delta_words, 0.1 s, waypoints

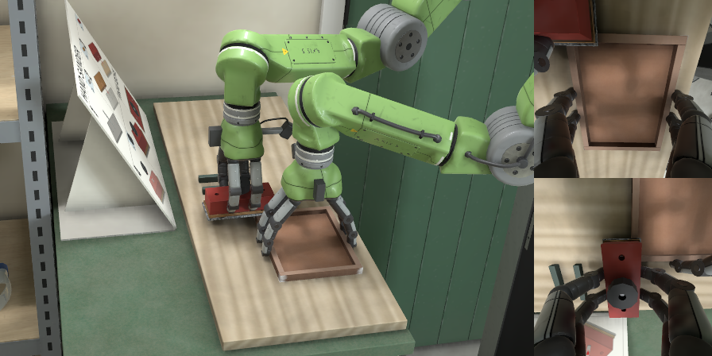R 0 813 1282, 1 100 0, 24 -1 -97, 39, tips 18 -28 146, 18 27 146, -18 27 146, -18 -27 146. L 115 838 1201, 0 100 0, 97 0 23, 126, tips 19 74 146, 18 -71 147, -18 -71 147, -18 73 146. Base. Camera 870, 3 52 86, 100 -6 0

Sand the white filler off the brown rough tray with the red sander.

R right 26 down 1 away 6 tipaway 0 close 15t500535484i500453474m500453474r500547473 L right 1 away 1 tipaway 0 close 12t501463505i500567497m499567497r499430498 B500500500
